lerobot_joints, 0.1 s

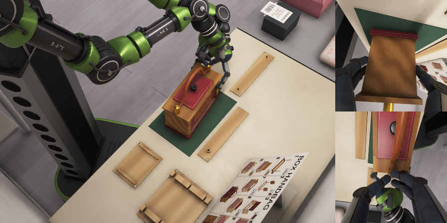R joints -53 22 69 -36 -74 -112, 458 181 984, -2 0 -100, -99 17 2, 0, tips 0 -9 145, 12 7 145, -12 6 145. L joints 23 15 41 69 -73 125, 455 182 871, -27 -76 -59, 94 -33 0, 95, tips 0 57 146, 12 -55 146, -12 -55 147. Torso joints 836. Base. Camera 551 -637 2039, -15 48 -86, 97 24 -4
{"right_j1.pos": -53.0, "right_j2.pos": 21.9, "right_j3.pos": 68.7, "right_j4.pos": -35.5, "right_j5.pos": -74.1, "right_j6.pos": -112.4, "right_grip.pos": 0, "right_thumb_x.pos": 0.0, "right_thumb_y.pos": -9.2, "right_thumb_z.pos": 145.5, "right_index_x.pos": 11.5, "right_index_y.pos": 6.6, "right_index_z.pos": 145.5, "right_middle_x.pos": -11.5, "right_middle_y.pos": 6.4, "right_middle_z.pos": 145.3, "left_j1.pos": 22.8, "left_j2.pos": 15.4, "left_j3.pos": 40.6, "left_j4.pos": 69.0, "left_j5.pos": -72.5, "left_j6.pos": 125.2, "left_grip.pos": 75, "left_thumb_x.pos": 0.0, "left_thumb_y.pos": 56.6, "left_thumb_z.pos": 145.5, "left_index_x.pos": 11.5, "left_index_y.pos": -55.3, "left_index_z.pos": 146.5, "left_middle_x.pos": -11.5, "left_middle_y.pos": -55.3, "left_middle_z.pos": 146.9, "t1.pos": 835.5, "forward.pos": 0.0, "left.pos": 0.0, "turn_left.pos": 0.0}

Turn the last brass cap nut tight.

{"right_j1.pos": -49.6, "right_j2.pos": 16.4, "right_j3.pos": 76.7, "right_j4.pos": -17.3, "right_j5.pos": -56.8, "right_j6.pos": -151.8, "right_grip.pos": 0, "right_thumb_x.pos": 0.0, "right_thumb_y.pos": -9.5, "right_thumb_z.pos": 145.4, "right_index_x.pos": 11.5, "right_index_y.pos": 6.4, "right_index_z.pos": 145.5, "right_middle_x.pos": -11.5, "right_middle_y.pos": 5.8, "right_middle_z.pos": 145.2, "left_j1.pos": 22.7, "left_j2.pos": 15.4, "left_j3.pos": 40.5, "left_j4.pos": 69.1, "left_j5.pos": -72.5, "left_j6.pos": 125.1, "left_grip.pos": 63, "left_thumb_x.pos": 0.0, "left_thumb_y.pos": 45.9, "left_thumb_z.pos": 146.6, "left_index_x.pos": 11.5, "left_index_y.pos": -48.5, "left_index_z.pos": 146.8, "left_middle_x.pos": -11.5, "left_middle_y.pos": -48.3, "left_middle_z.pos": 148.0, "t1.pos": 835.5, "forward.pos": -0.1, "left.pos": -0.2, "turn_left.pos": 0.0}
